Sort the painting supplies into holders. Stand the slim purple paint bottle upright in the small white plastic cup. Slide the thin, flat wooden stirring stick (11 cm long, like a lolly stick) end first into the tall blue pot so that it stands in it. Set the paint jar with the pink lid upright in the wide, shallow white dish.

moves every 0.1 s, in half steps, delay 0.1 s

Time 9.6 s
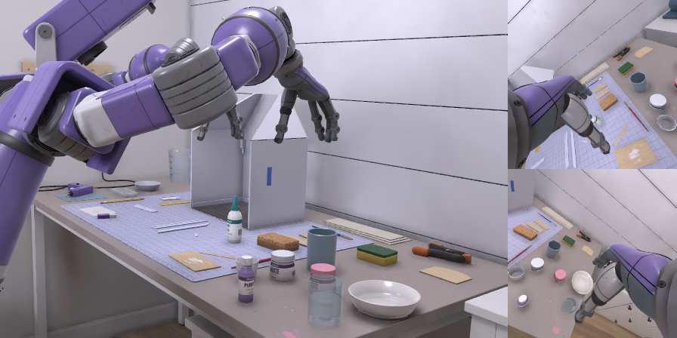C509 R530531533500600500580500560096t515488623i521606624m504606625r487607622e485507451 L486540619500600500420500440096t515512623i521394624m504394625r487393622e408516647

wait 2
R500504496
R503508490498498501500
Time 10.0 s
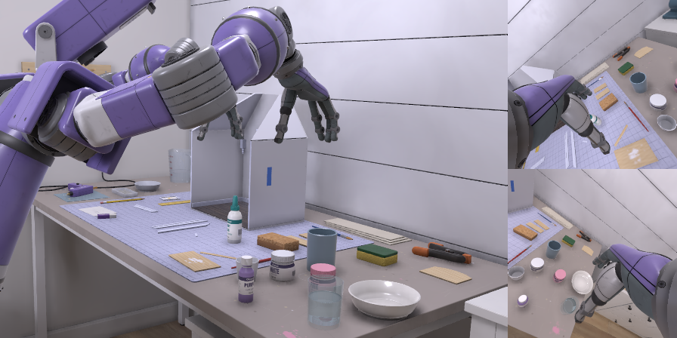C509 R530531533500600500580500560096t515488623i521606624m504606625r487607622e485507451 L486540619500600500420500440096t515512623i521394624m504394625r487393622e408516647

R504514483498496501500e494510490
R503522480496496501500e490510485
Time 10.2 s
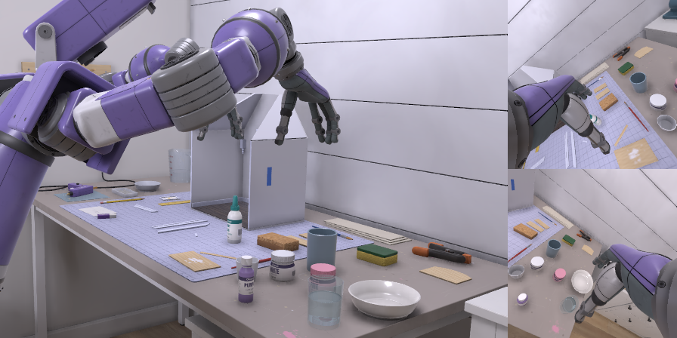C509 R530532531500600499580501561096t515488623i521606624m504606625r487607622e485508451 L486540619500600500420500440096t515512623i521394624m504394625r487393622e408516647

R500526474496494501500e486512482
R502534471496492501500e487524479
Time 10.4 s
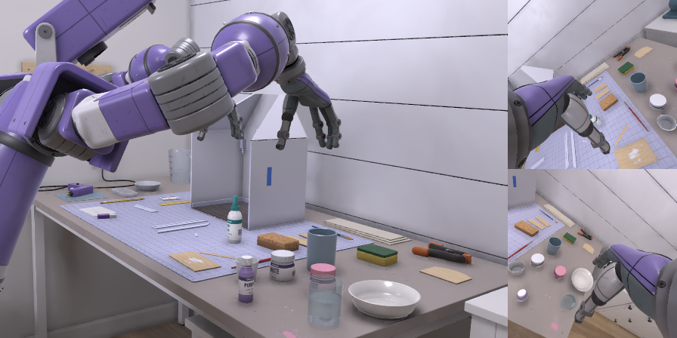C509 R530535529499600498579502562096t515488623i521606624m504606625r487607622e484509449 L486541619500600500420500440096t515512623i521394624m504394625r487393622e408516647

R500540472497488503500e488526481
R497548475497486503500e488532481
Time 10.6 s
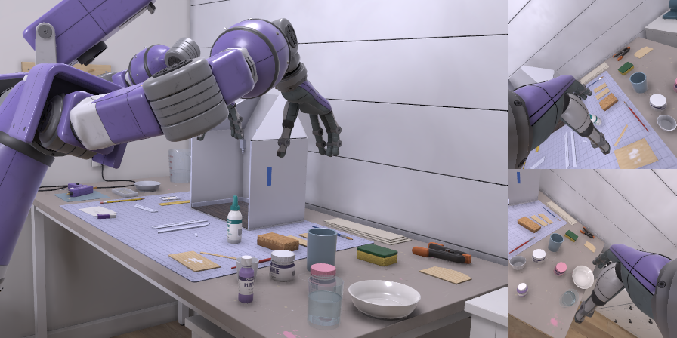C509 R531539526499600497576503564096t515488623i521606624m504606625r487607622e482511447 L486540619500600500420500440096t515512623i521394624m504394625r487393622e408516647

R493552481498482505500e491540484
R489558489498480505500e493544488
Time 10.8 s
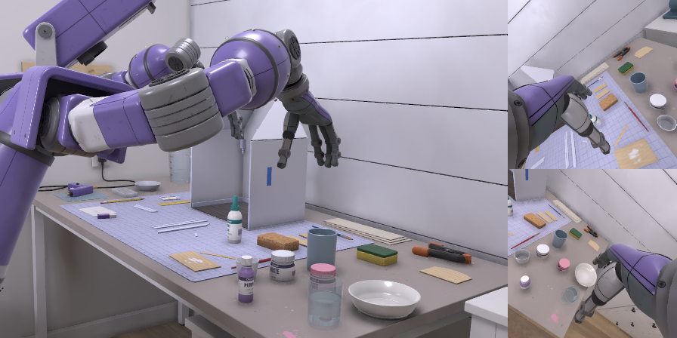C509 R530544523498600496573504569096t515488623i521606624m504606625r487607622e481515445 L486540619500600500420500440096t515512623i521394624m504394625r487393622e408516647

R484562498500476506500e497548493
R480564510502472506500e498546494
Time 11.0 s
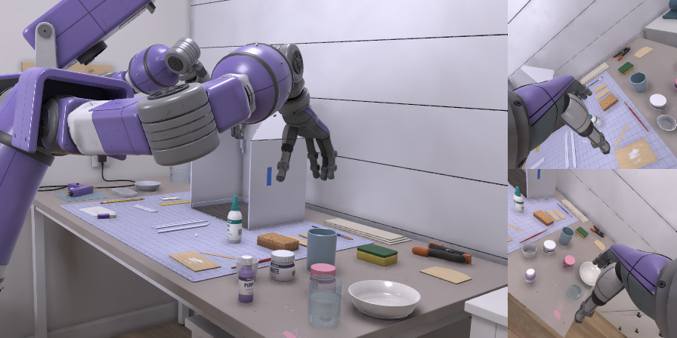C509 R529550522496600495567506574096t515488623i521606624m504606625r487607622e481520444 L486540619500600500420500440096t515512623i521394624m504394625r487393622e407516647

R476562520502468506500
R470562532503466503500
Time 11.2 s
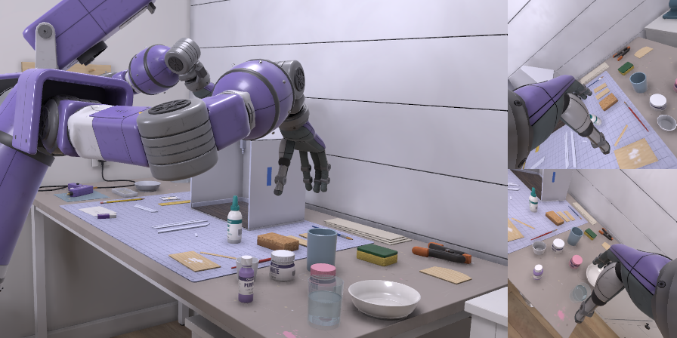C509 R526557524494600496558507581096t515488623i521606624m504606625r487607622e480525443 L486541619500600500420500440096t515512623i521394624m504394625r487393622e407516647

R465556542505464502500
R460552550505462502500
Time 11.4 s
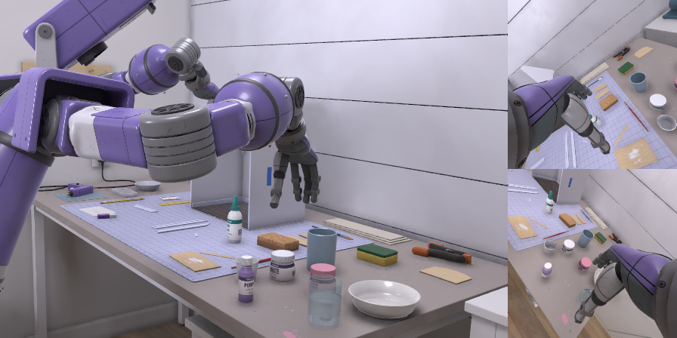C509 R523563527494600496548506588096t515488623i521606624m504606625r487607622e480526443 L486540619500600500420500440096t515512623i521394624m504394625r487393622e408516647

R459544555504460500500
R458538558506460498500
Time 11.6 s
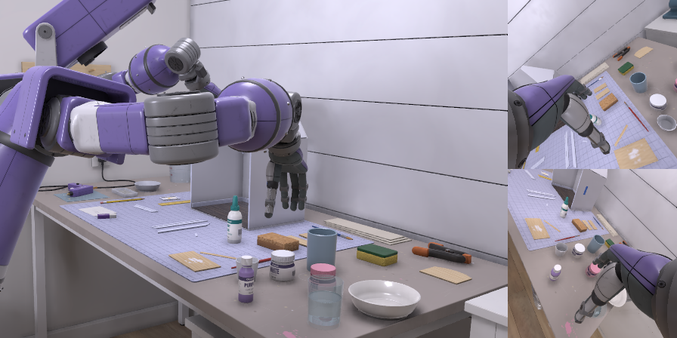C509 R519568533494600497535505594096t515488623i521606624m504606625r487607622e481521444 L486540619500600500420500440096t515512623i521394624m504394625r487393622e408516647

R458532558506462498500
R459528555505464496500
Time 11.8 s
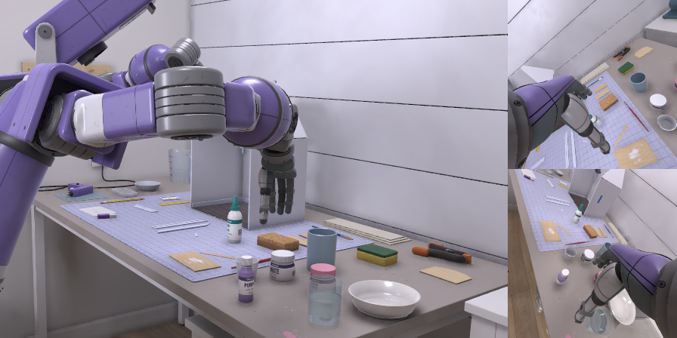C509 R514572539495600497521504598096t515488623i521606624m504606625r487607622e484513448 L486540619500600500420500440096t515512623i521394624m504394625r487393622e408516647

R462522550505466496500
R465516542505470496500
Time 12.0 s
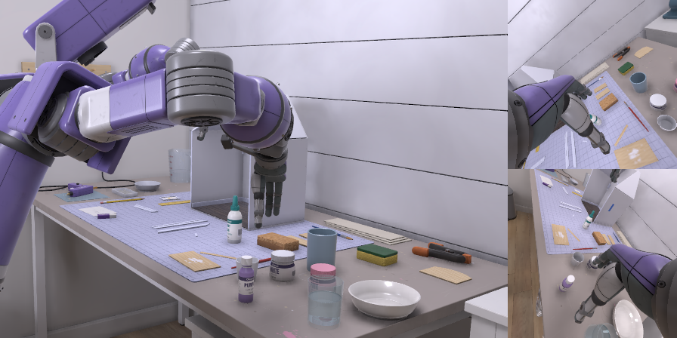C509 R510575544497600498508502600096t515488623i521606624m504606625r487607622e487508453 L486540619500600500420500440096t515512623i521394624m504394625r487393622e408516647

R470512533503476497500
R476510527503480497500
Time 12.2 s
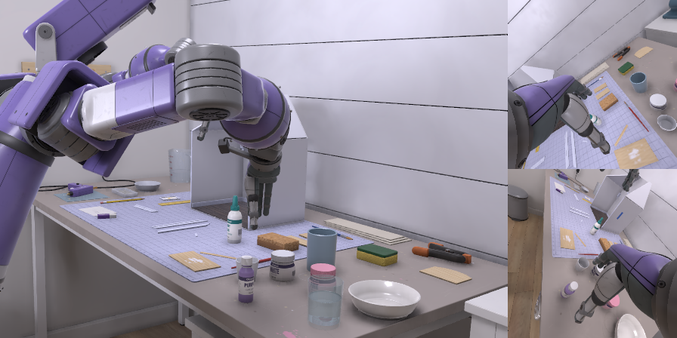C509 R507576549498600499498501600096t515488623i521606624m504606625r487607622e489506457 L486540619500600500420500440096t515512623i521394624m504394625r487393622e408516647

R482506520503486497500
R489504511502492499500
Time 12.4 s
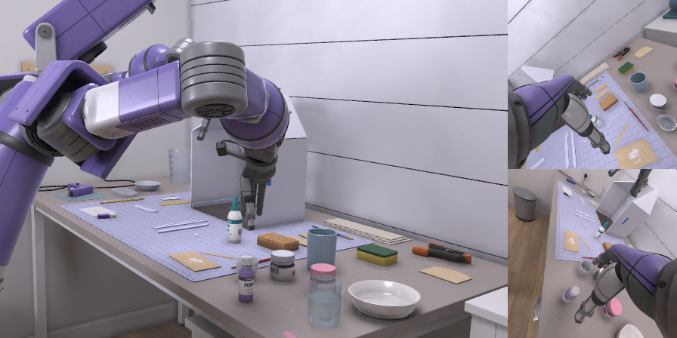C509 R505578551500600500491500600096t515488623i521606624m504606625r487607622e491505460 L486540619500600500420500440096t515512623i521394624m504394625r487393622e408516647

hold
hold
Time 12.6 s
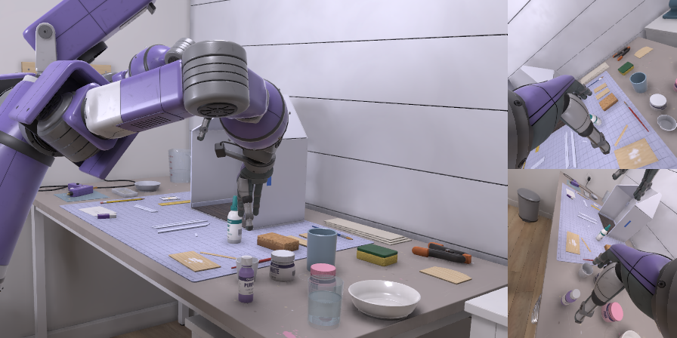C509 R504578552500600500488500599096t515488623i521606624m504606625r487607622e491505461 L486540619500600500420500440096t515512623i521394624m504394625r487393622e408516647

R500516500500500500500t500502501i500498501m500498500r500498500
R500534500t500507501i500493501m500492500r500492500
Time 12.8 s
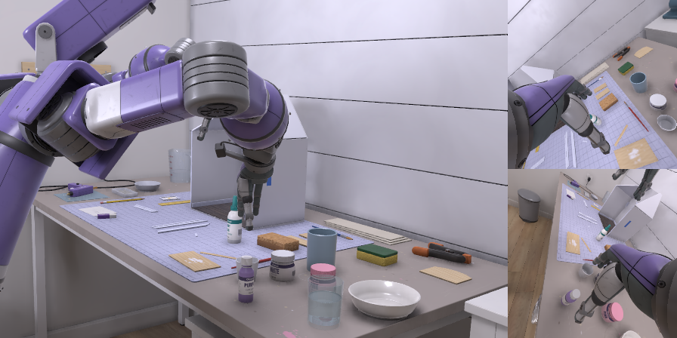C509 R504578552500600500489500599096t515488623i521606624m504606625r487607622e491505461 L486540619500600500420500440096t515512623i521394624m504394625r487393622e408516647

R500548500t500511501i500489501m500488500r500488500
R500550500t500513500i500487500m500488500r500488500
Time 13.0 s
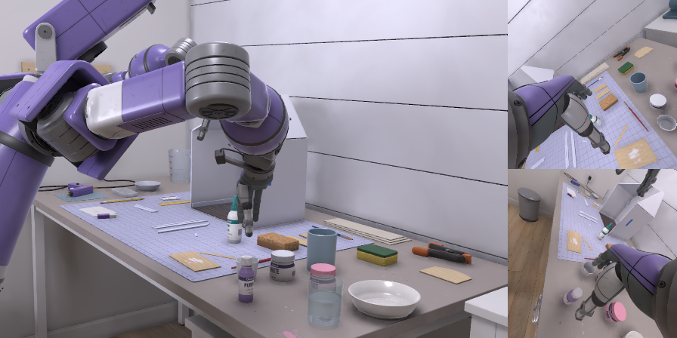C509 R504582552500600500488500599092t515493624i521600626m504601625r488601622e492506462 L486540619500600500420500440096t515512623i521394624m504394625r487393622e408516647

R500540500t500512500i500489500m500488500r500488500
R500528500t500512500i500489500m500488500r500488500
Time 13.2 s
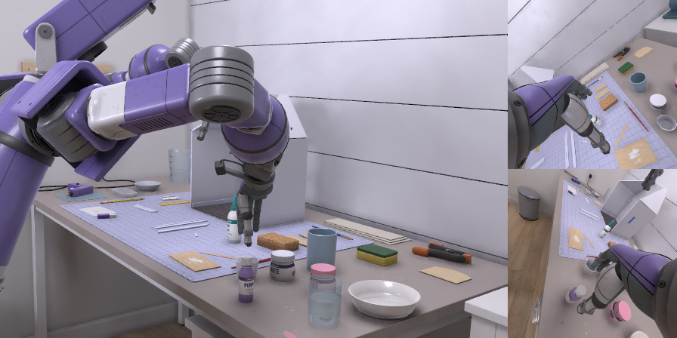C509 R504588552500600500488500599075t515502624i521591625m504593625r488593622e494507463 L486541619500600500420500440096t515512623i521394624m504394625r487393622e408516647

R500516500t500506500i500497500m500498500r500494500
Rt501519499i500490500m500496500r500495500
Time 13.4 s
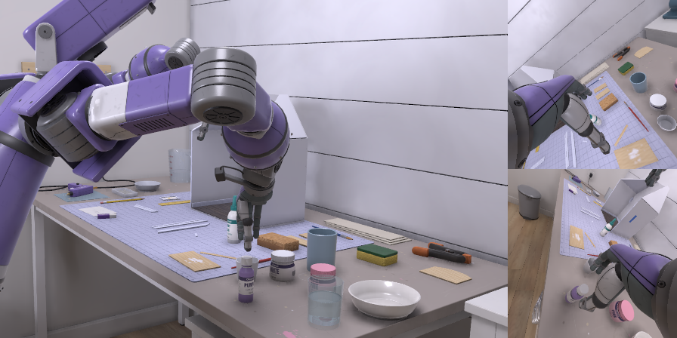C509 R504590552500600500488500599061t515509624i521585626m504585625r488585622e494507464 L486540619500600500420500440096t515512623i521394624m504394625r487393622e408516647

Rt500503500i500497500m500496500
Rt500511499i500492499m500494499
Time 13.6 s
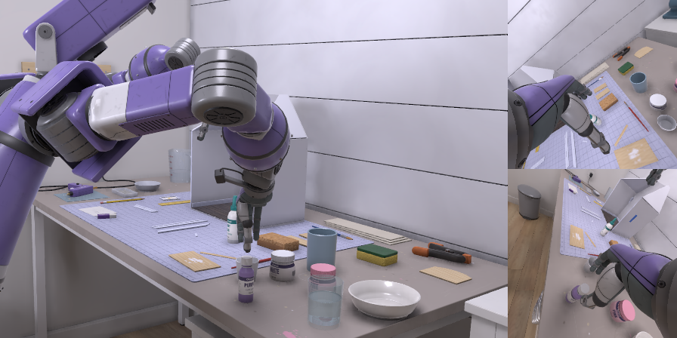C509 R504590552500600500488500599050t516517624i521581626m504585625r488583622e495508465 L486540619500600500420500440096t515512623i521394624m504394625r487393622e408516647

R500500500t499499500i500497500m500498500r500498500
R502512499t500502500i500495500m500495500r500495500
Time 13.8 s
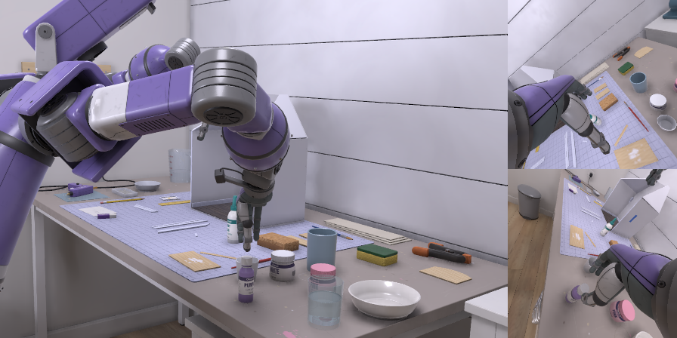C509 R504590552500600500488500599045t515520624i521578625m504581625r488582622e495508465 L486540619500600500420500440096t515512623i521394624m504394625r487393622e408516647

R501524497t500501500i500496500r500495500
R501536497i500496500m500495500r500495500
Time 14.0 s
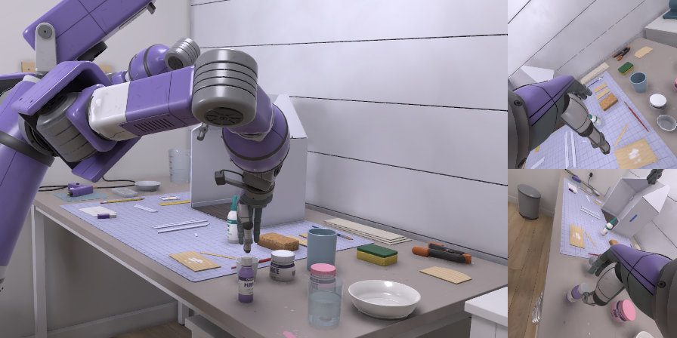C509 R504592552500600500488500599043t515519624i521575625m504579625r488579622e495508465 L486540619500600500420500440096t515512623i521394624m504394625r487393622e408516647

R500540500t500502500m500495500r500495500
R500534500t500499500m499500500
